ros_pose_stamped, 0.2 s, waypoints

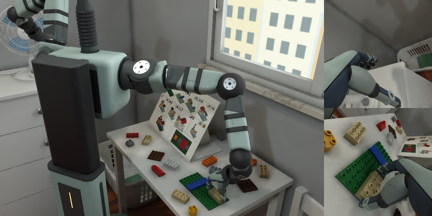R 59 -500 30, 5 -3 -100, 54 84 0, 64, tips 12 1 105, 19 78 107, 4 77 105, -8 36 47. L 275 427 405, 0 0 -100, -100 0 0, 81, tips 13 10 103, 18 -89 104, 3 -90 105, -11 -90 102. Base. Camera -792 -671 792, 82 38 -43, 41 -91 -1
right_pose: {position: {x: 0.0594, y: -0.5001, z: 0.0299}, orientation: {x: 0.283, y: 0.959, z: -0.010, w: 0.028}}
right_gripper: {position: 0.0641}
right_thumb: {thumb_x: 0.0124, thumb_y: 0.0011, thumb_z: 0.1045}
right_index: {index_x: 0.0189, index_y: 0.0784, index_z: 0.1070}
right_middle: {middle_x: 0.0044, middle_y: 0.0772, middle_z: 0.1047}
right_ring: {ring_x: -0.0083, ring_y: 0.0359, ring_z: 0.0471}
left_pose: {position: {x: 0.2754, y: 0.4271, z: 0.4054}, orientation: {x: 0.707, y: -0.707, z: 0.000, w: 0.000}}
left_gripper: {position: 0.0806}
left_thumb: {thumb_x: 0.0126, thumb_y: 0.0103, thumb_z: 0.1033}
left_index: {index_x: 0.0177, index_y: -0.0890, index_z: 0.1043}
left_middle: {middle_x: 0.0033, middle_y: -0.0895, middle_z: 0.1053}
left_ring: {ring_x: -0.0105, ring_y: -0.0901, ring_z: 0.1021}
base: {forward: 0.0000, left: 0.0000, turn_left: 0.000}

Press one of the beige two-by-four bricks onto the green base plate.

right_pose: {position: {x: 0.0599, y: -0.4999, z: 0.0372}, orientation: {x: 0.283, y: 0.959, z: -0.011, w: 0.029}}
right_gripper: {position: 0.0778}
right_thumb: {thumb_x: 0.0122, thumb_y: -0.0061, thumb_z: 0.1045}
right_index: {index_x: 0.0199, index_y: 0.0874, index_z: 0.1050}
right_middle: {middle_x: 0.0054, middle_y: 0.0832, middle_z: 0.1047}
right_ring: {ring_x: -0.0083, ring_y: 0.0339, ring_z: 0.0521}
left_pose: {position: {x: 0.2756, y: 0.4268, z: 0.4048}, orientation: {x: 0.707, y: -0.707, z: 0.000, w: 0.000}}
base: {forward: -0.0002, left: -0.0002, turn_left: 0.000}
